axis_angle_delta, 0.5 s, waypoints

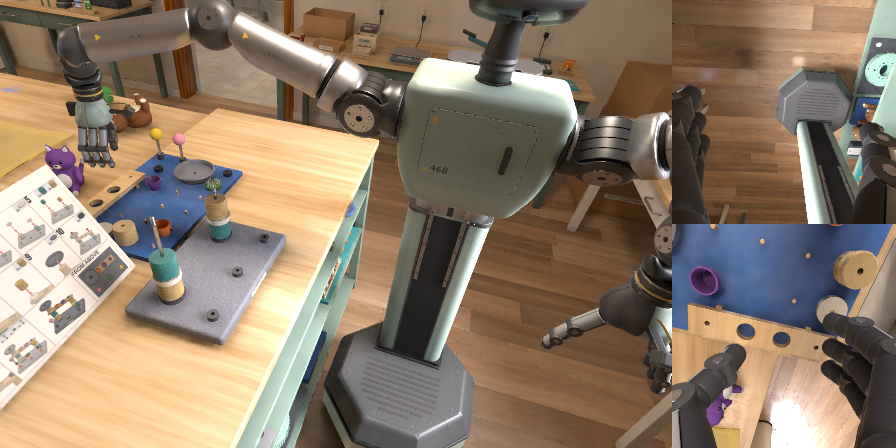R 196 -869 1049, 1 0 -100, 93 37 0, 65, tips 0 -42 145, 23 40 147, 0 40 147, -23 40 147. L 420 250 1087, -1 0 -100, 0 -100 0, 126, tips 0 76 145, 23 -74 147, 0 -74 147, -23 -74 147. Base. Camera 905 -49 1611, -75 -21 -63, -32 94 7

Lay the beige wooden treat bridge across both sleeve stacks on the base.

right position: -0.6 0.0 0.2; rotation: -0.03 -1.00 -0.09 0.3; thumb: 0.0 0.0 0.0; index: 0.0 0.0 0.0; middle: 0.0 0.0 0.0; ring: 0.0 0.0 0.0
left position: -0.7 0.0 0.3; rotation: -0.05 -1.00 -0.04 0.2
base: 3.3 0.0 -0.2
